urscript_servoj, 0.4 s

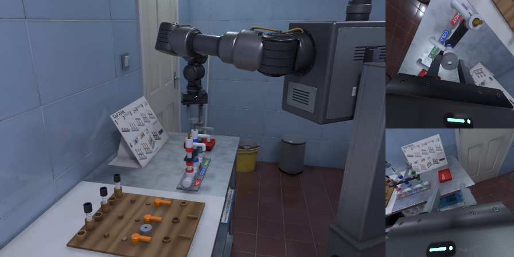R joints 81 54 -123 105 20 -7 -104, 605 -215 293, 66 67 -35, 71 -70 0, 48. L joints 97 35 -112 89 -73 6 134, 562 304 273, -1 0 -100, 18 98 0, 40. Torso joints 931. Camera -646 788 682, 88 -35 -33, -37 -93 -1
servoj([1.4064, 0.9435, -2.1540, 1.8388, 0.3463, -0.1275, -1.8155]) # right
rq_move(144) # right
servoj([1.6970, 0.6152, -1.9518, 1.5575, -1.2688, 0.1106, 2.3314]) # left
rq_move(163) # left
set_torso([0.931])

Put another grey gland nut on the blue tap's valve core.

servoj([1.4058, 0.9439, -2.1540, 1.8374, 0.3472, -0.1249, -1.8153]) # right
servoj([1.6752, 0.5944, -1.9447, 1.5189, -1.2641, 0.1044, 2.3728]) # left
rq_move(185) # left
